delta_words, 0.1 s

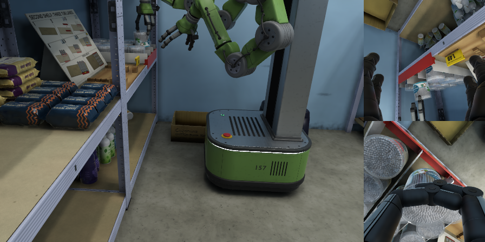R -197 190 1726, 0 100 0, 63 0 -78, 0, tips 18 27 96, 18 -3 118, -18 48 147, -18 -48 147. L -21 207 1407, -43 78 46, -82 -13 -55, 126, tips 18 74 147, 18 -74 147, -18 -74 147, -18 74 147. Base. Camera 817, 1 39 92, 100 -3 0

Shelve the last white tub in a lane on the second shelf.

R right 1 down 14 away 2 tipnear 2 cw 1 tipleft 3t500502505i500492492m500484499r500516499 Li500500500m500501500r500501500 B500500500
